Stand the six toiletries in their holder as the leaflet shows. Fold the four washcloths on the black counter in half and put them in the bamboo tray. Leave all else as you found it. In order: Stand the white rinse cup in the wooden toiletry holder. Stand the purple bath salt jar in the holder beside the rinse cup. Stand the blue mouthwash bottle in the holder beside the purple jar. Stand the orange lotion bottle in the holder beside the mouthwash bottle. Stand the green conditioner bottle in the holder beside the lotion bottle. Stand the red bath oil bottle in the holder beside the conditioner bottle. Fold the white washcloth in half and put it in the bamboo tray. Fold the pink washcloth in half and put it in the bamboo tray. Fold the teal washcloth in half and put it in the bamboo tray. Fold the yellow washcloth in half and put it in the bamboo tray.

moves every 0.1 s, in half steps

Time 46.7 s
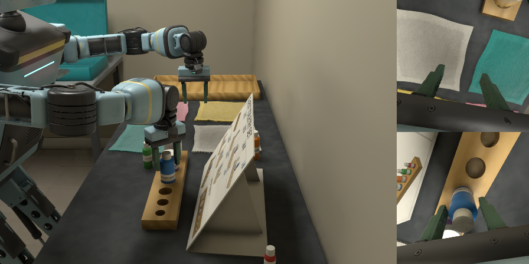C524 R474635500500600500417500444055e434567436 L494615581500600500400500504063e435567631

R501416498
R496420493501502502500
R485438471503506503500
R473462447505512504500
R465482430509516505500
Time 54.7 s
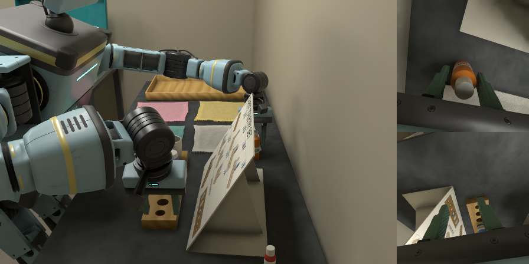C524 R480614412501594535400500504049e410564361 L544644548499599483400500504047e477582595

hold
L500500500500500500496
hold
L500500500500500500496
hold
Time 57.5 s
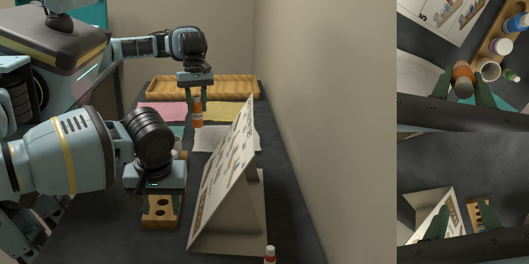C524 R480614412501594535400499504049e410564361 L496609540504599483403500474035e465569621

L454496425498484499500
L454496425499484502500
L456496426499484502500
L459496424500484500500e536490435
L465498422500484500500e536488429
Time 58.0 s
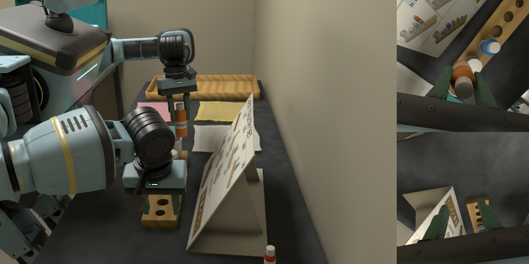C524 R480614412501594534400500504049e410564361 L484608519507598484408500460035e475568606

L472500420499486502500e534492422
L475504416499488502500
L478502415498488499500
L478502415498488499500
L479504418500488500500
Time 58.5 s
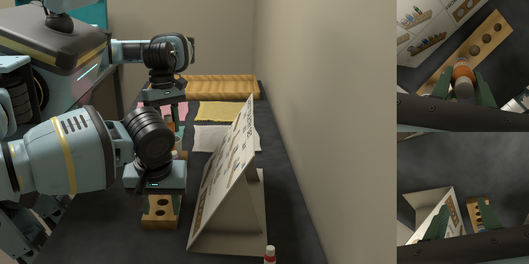C524 R480614412501594534400499504049e410564361 L477609496509598485414500449035e482567583

L481512426500490500500
L485526440498492499500
L489550464
L495572488500498500500e498534491
L498580499
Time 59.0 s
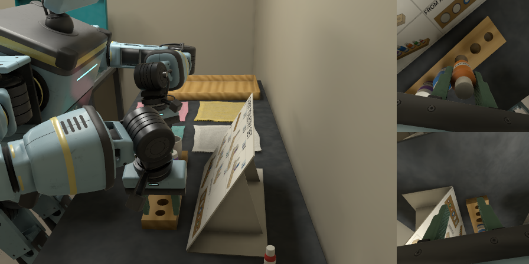C524 R480614412501594534400499504049e410564361 L474622486510599486417500444035e483572569

L498576499
L498558499
L498536499
L499516502
hold
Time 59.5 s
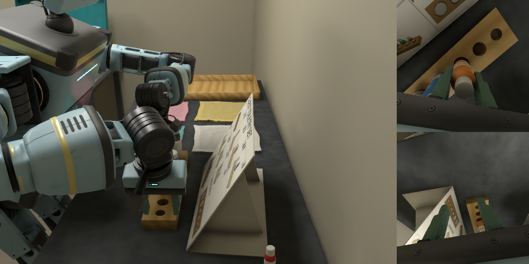C524 R480614412501594535400500504049e410564361 L474633486510598486417500444035e482579569

L500500500
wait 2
L503502497
L505504495
L503508497
L501510498
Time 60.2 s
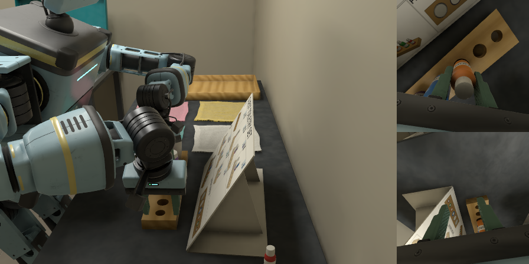C524 R480614412501594535400500504049e410564361 L474634485510598486417500444035e482580569

L500510500
L500510500
L500510500
L500510500
L500508500
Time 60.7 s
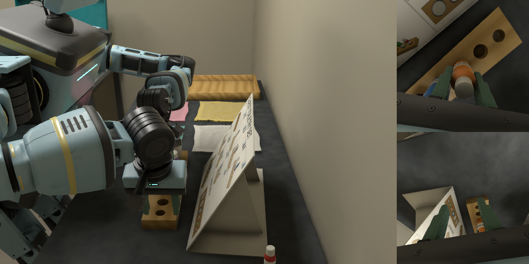C524 R480614412501594535400500504049e410564361 L474637485510598486417500444035e482582569

L500508500
L500510500
L500510500
L500510500
L500510500
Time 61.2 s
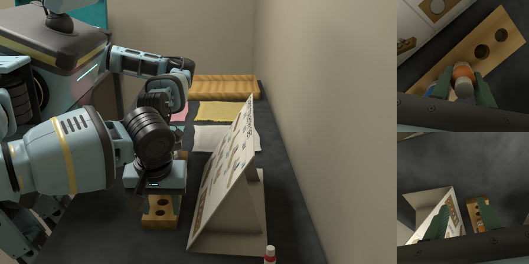C524 R480614412501594535400500504049e410564361 L474640485510598486417501444035e481583569

L500510500
L500508500
L500508500
L500510500
L500500500
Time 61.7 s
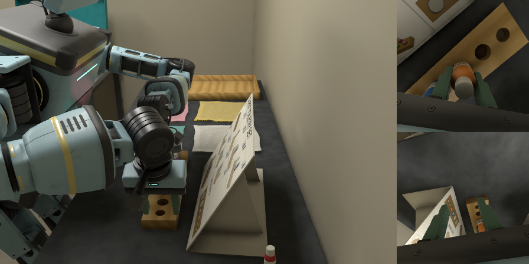C524 R480614412501594534400500504049e410564361 L474642485510598486417501444035e481584569

hold
hold
hold
hold
hold
L500500500500500500512
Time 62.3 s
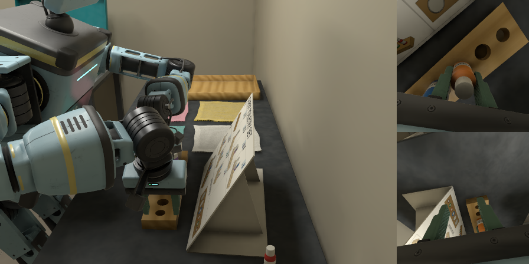C524 R480614412501594535400500504049e410564361 L474642485510598486417500444035e481584569

hold
hold
hold
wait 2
L499488502
L499472502
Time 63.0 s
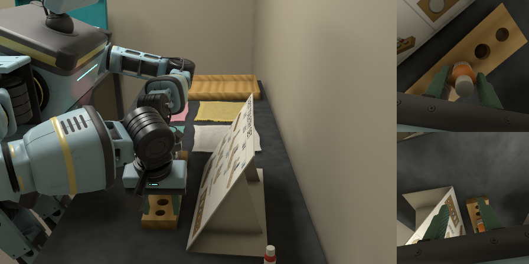C524 R480614412501594535400500504049e410564361 L474640485510598486417501444047e481584569

L500448500
L500428500
L500418500
L498420506
L489438526501500502500
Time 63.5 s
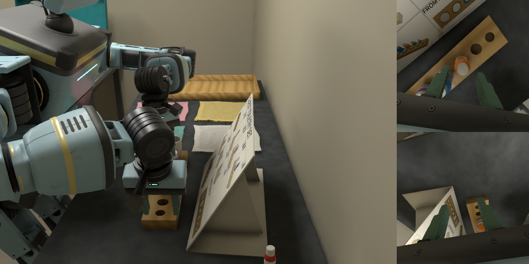C524 R480614412501594535400500504049e410564361 L474620486510598486417500445047e483575569

L479462546503500503500e501474534
L471484567505500504500e499484549
L466496578507500506500e494494561
L463502581507500506500
L463500583507500504503
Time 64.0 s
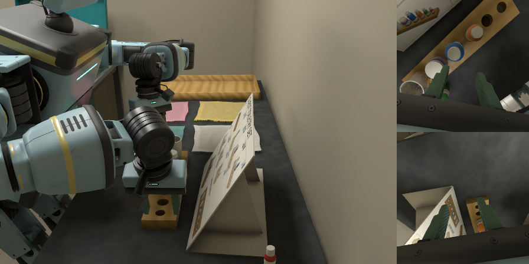C524 R480614412501594535400500504049e410564361 L466617505506599490417500445047e482571583

L463504583507500506500
L463504581507500506500
L468514578509500507500
L473526576507500504500
L477540570507500504500
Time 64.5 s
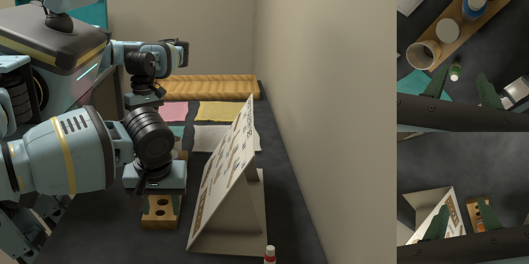C524 R480614412501594535400500504049e410564361 L457621527502600496417499444050e476573602

L483544562507500504500
L489536547505500504500
L492522529
L496510514
hold
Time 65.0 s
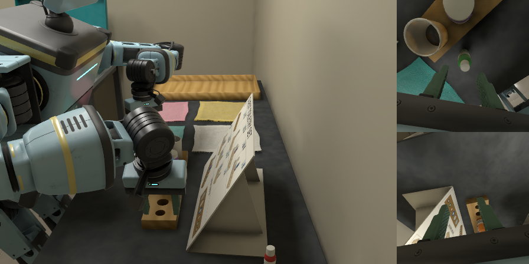C524 R480614412501594535400500504049e410564361 L455628536500600499417499444050e470578612

hold
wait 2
L499506498
L499516496502500501497
L499530496
L499540496e500518494
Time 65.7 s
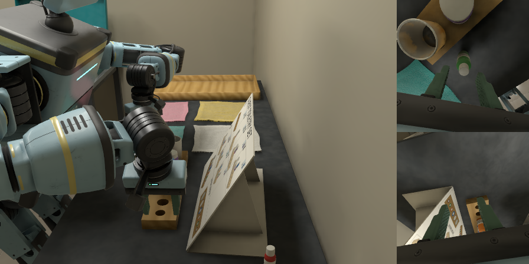C524 R480614412501594535400500504049e410564361 L454632535500600500417500445047e471580611

L499546496
L501546498500500500497
L500546500
L500544500
L500534500
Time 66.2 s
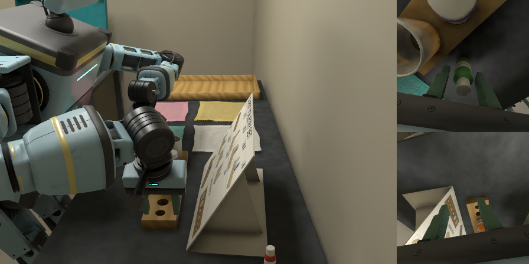C524 R480614412501594534400500504049e410564361 L454645535499600501417500445044e469587611

L500520500
hold
L500502500
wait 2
L500500500500500500496
hold
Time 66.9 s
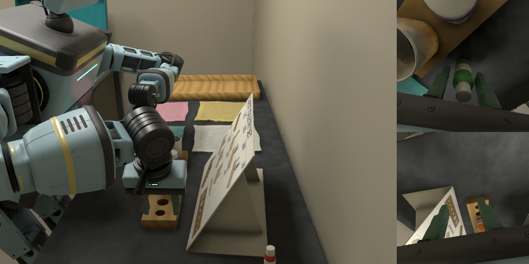C524 R480614412501594535400500504049e410564361 L454647535500600500417500445040e468588611

L500500500500500500496
hold
L500500500500500500496
hold
L500500500500500500496
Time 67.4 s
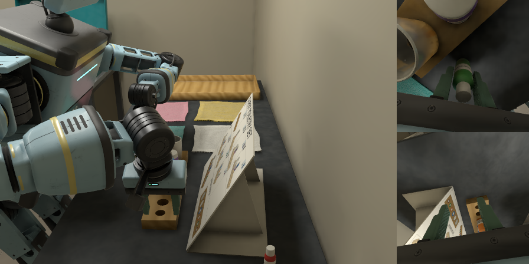C524 R480614412501594535400500504049e410564361 L454647535500600500417500445032e468588611

hold
L500500500500500500496
hold
L500500500500500500496
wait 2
L500488500
L501474498
L501456496
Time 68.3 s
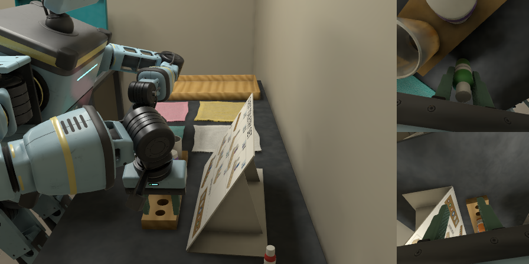C524 R480614412501594534400500504049e410564361 L454644535500600500417500445029e469587611

L501444490
L502450469
L504466447
L506480433e537490425
L504488424498500499500e533494418
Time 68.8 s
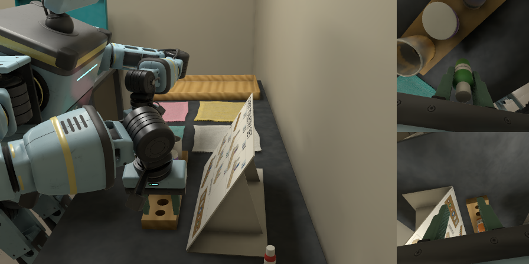C524 R480614412501594534400499504049e410564361 L455633524500600500417500444029e476582599

L503490422e527498416
L505490422
L507492423
L507494423
L507496421
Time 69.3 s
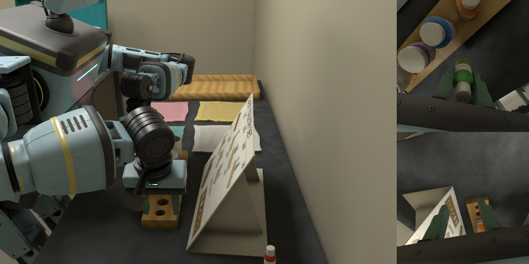C524 R480614412501594534400500504049e410564361 L456631503500600500417500445029e482582576

L507498421
L509500422
L509500422
L510500424
L518500428
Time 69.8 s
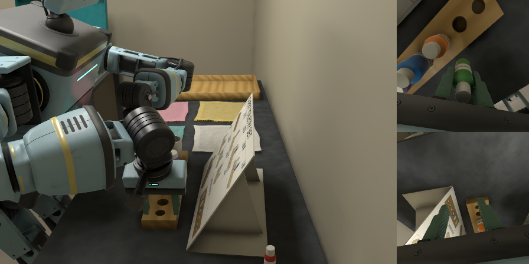C524 R480614412501594534400499504049e410564361 L458631482500600500417500445029e481582556

L538502446
L556504463e498488479
L562512478e499490489
L554518486
L533522493
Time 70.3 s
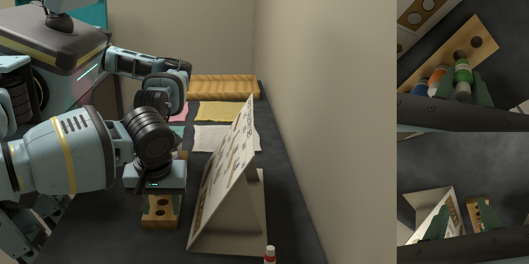C524 R480614412501594534400500504049e410564361 L471633472499600500417499445029e480580549

L513520497
L502512499
hold
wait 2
L499502502
L499506502
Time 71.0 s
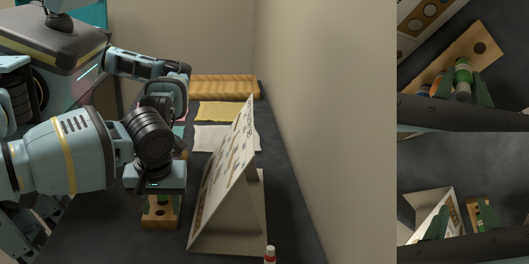C524 R480614412501594535400500504049e410564361 L473636472500600500417500445029e479582549

L499510502
L499510502
L500510500
L500510500
L500510500
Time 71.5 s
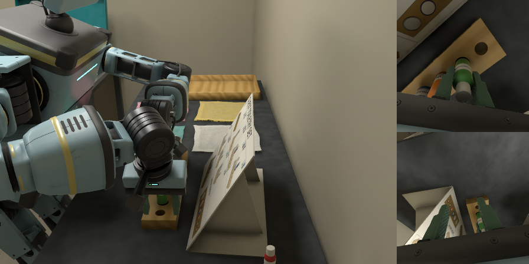C524 R480614412501594535400500504049e410564361 L473639472500600500417500445029e479583549

L502508501
L500508500
L500510500
L501510498
L500510500
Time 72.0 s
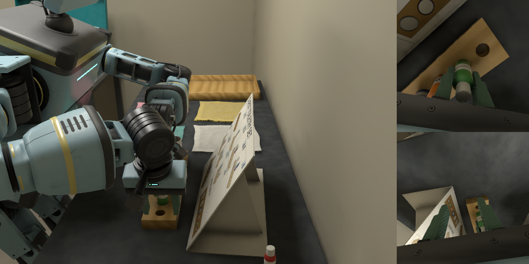C524 R480614412501594534400500504049e410564361 L473642472500600500417500445029e479585549

L500510500
L500510500
L500510500
L500510500
L500508500
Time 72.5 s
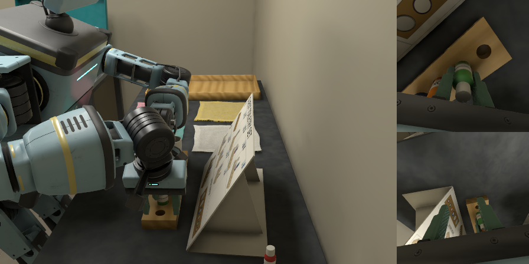C524 R480614412501594535400500504049e410564361 L473645472500600500417500445029e478586549

L500508500
hold
L500500500
hold
hold
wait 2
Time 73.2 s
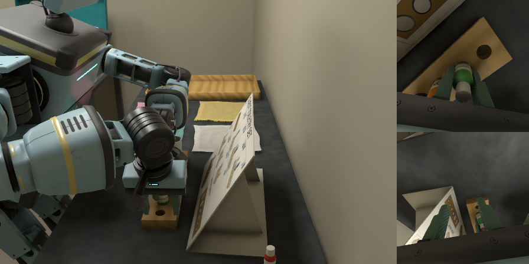C524 R480614412501594535400500504049e410564361 L473645472500600500417500445029e478586549

hold
L500500500500500500513
hold
hold
hold
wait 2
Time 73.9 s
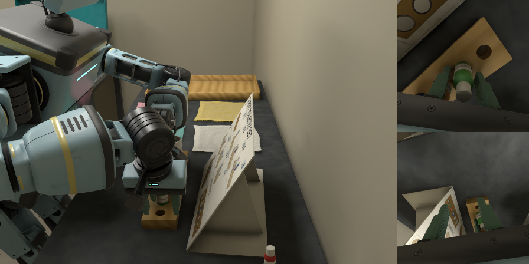C524 R480614412501594535400500504049e410564361 L473645472500600500417500445042e478586549

R507502498 L500488500
R516504494 L500472500
R532508488 L500448500
R544512485 L500430500
R548514482 L500418500
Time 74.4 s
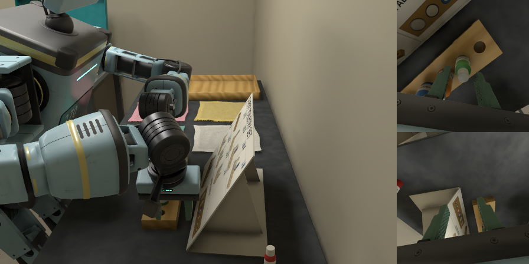C524 R488616409501594535400499504049e415564362 L473632472500600499417500444042e479582549

R551514481 L499416502
R553514481 L502426515500504500500
R553514481 L504440530501510498503
R552514483 L508462554502516501500e512474549
R552514483 L510480575502522501500
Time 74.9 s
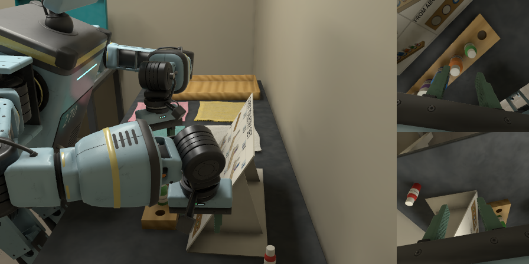C524 R502620404501594535400499504049e426566366 L474616480500600500412500452045e482572555

R553516488499500498500 L514490585500524500500
R554516492 L514492587500524500503
R555516496 L514492587502524501500
R554516498500502500497 L514492587502526501500
R555516503e550502530 L514492587500526500500
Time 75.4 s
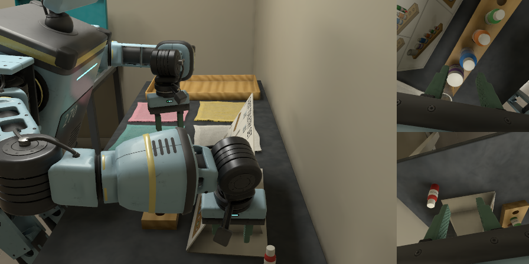C524 R517624402501594535400499504046e439568372 L478613504500600500403500475048e483572578

R555516505e549500534 L512492586500524500504e485494585
R555516503 L514492587502524499500e481490584
R555516503 L514490585502524499500e475490582
R551520502 L511494582502524501500
R549512503 L512492576500522500503
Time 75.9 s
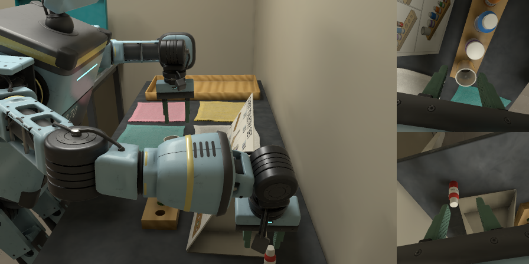C524 R531629403501594535400499504046e453570383 L482611527500600500400500497055e477571601

R535512501 L509496556500516500500
R522508502 L505496535500510500500
R511504499 L502498515502506501500
L501500504
hold
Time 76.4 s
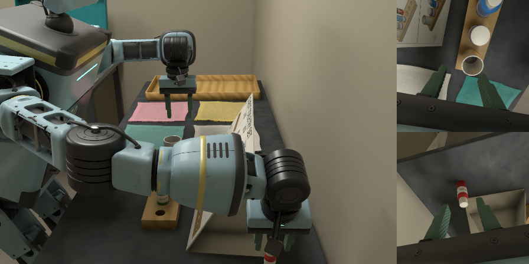C524 R536630403501594534400500504046e459571389 L483611534500600500400500504055e473571609

hold
R501506504
R502514507498500499497
R501528513 L500500500
R500536516501498498500
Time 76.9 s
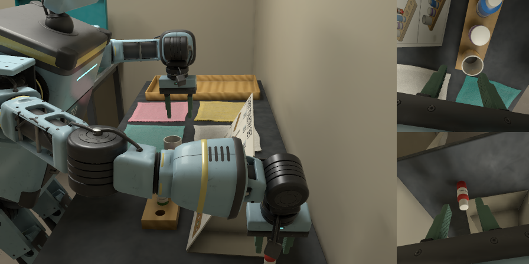C524 R536634405501594534400500504043e459572390 L483611534500600500400500504055e473571609

R501544519
R502546517500500500497
R502544517
R502542515
R501532511
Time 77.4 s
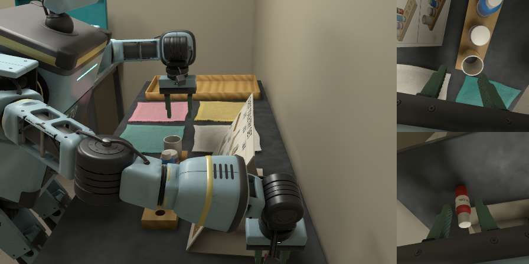C524 R536646410501594534400500504040e460578392 L483610534500600500400500504055e473571609

R500520506
R501508502
hold
hold
R500500500500500500497
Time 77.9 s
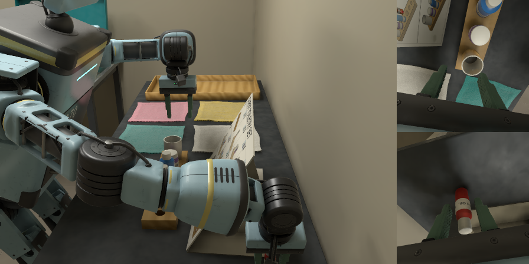C524 R536648410502594534400500504039e460579393 L483610534500600500400500504055e473571609

R500500500500500500497
R500500500500500500497
hold
R500500500500500500497
hold
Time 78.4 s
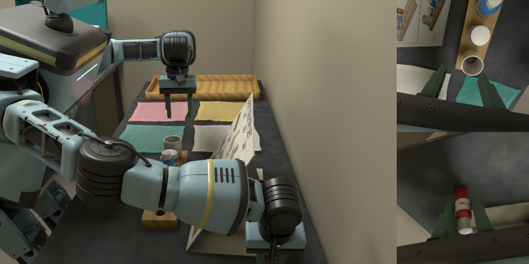C524 R536648410502594534400500504031e460579393 L483611534500600500400500504055e473571609

R500500500500500500497
hold
R500500500500500500497
hold
R500500500500500500497
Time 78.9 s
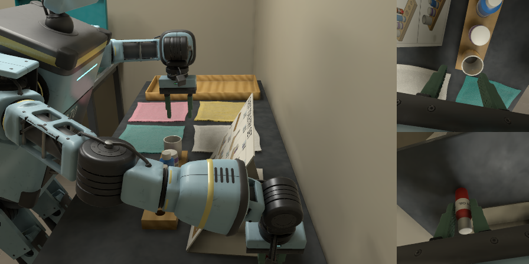C524 R536648410502594534400500504024e460579393 L483611534500600500400500504055e473571609

hold
R500500500500500500497
hold
R500500500500500500497
R500500500500500500497
R500500500500500500497
R500500500500500500497
R500500500500500500497
R500498500500500500497
R497488495500500500497
R495476488500500500497
R491460481500500500497
